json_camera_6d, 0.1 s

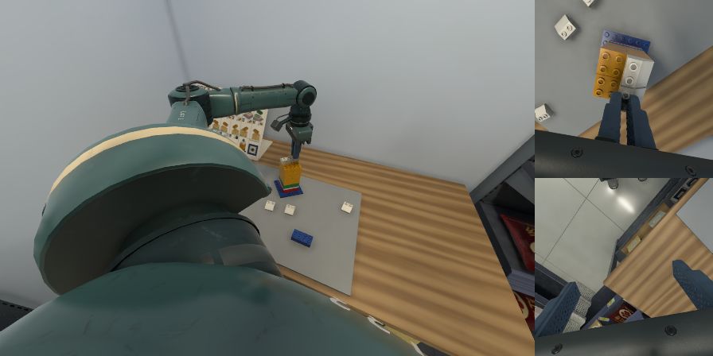R 326 144 117, 0 73 69, -50 -60 63, 110. L 100 -87 675, 0 72 69, -26 -67 70, 8. Base. Head 60 43. Camera 573, 0 -73 -69
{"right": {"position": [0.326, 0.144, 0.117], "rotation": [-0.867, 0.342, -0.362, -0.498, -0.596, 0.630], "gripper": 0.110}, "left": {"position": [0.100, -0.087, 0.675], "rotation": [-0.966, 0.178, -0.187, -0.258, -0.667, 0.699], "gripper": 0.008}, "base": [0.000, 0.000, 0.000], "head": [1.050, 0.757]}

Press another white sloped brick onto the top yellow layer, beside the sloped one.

{"right": {"position": [0.326, 0.144, 0.118], "rotation": [-0.867, 0.342, -0.362, -0.498, -0.596, 0.630], "gripper": 0.110}, "left": {"position": [0.100, -0.083, 0.679], "rotation": [-0.966, 0.177, -0.188, -0.258, -0.666, 0.700], "gripper": 0.000}, "base": [0.000, 0.000, 0.000], "head": [1.048, 0.757]}
